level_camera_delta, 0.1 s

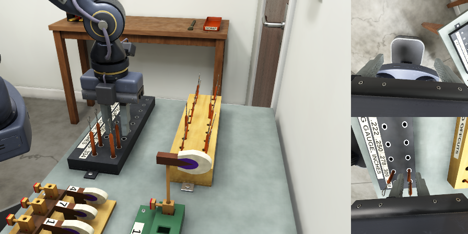R -122 340 547, 0 100 0, 98 0 -18, 24. L -316 132 962, 0 100 0, 63 0 -78, 110. Camera 417, 0 50 87, 100 0 0

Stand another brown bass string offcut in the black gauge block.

R500465500 L500500500500500500500
